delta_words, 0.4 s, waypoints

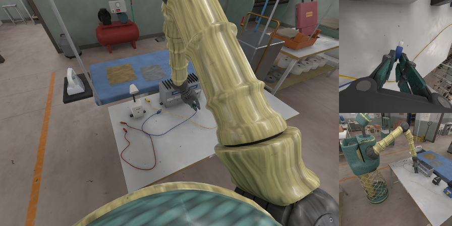R 176 660 680, 52 84 13, 85 -52 -6, 13. Base. Head -26 47. Camera 738, 0 73 68, 100 0 0

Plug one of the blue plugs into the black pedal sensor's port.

R right 100 away 40 tipaway 1 ccw 14 tipright 22 close 12 B500500500
